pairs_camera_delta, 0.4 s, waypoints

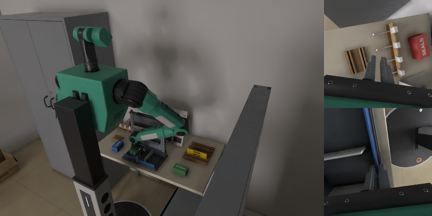R -178 387 1609, 6 88 48, -49 44 -75, 8. L -399 129 1900, 0 63 78, 76 -51 41, 11. Base. Camera 1149, -4 -88 -48

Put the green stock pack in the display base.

R: position x=+4 y=-30 z=-20 rotation rx=+0.0 ry=-0.1 rz=+0.2 grip=+3 | L: position x=+0 y=+0 z=+0 rotation rx=+0.0 ry=+0.0 rz=+0.0 | base forward=+0 left=+0 turn_left=+0.0
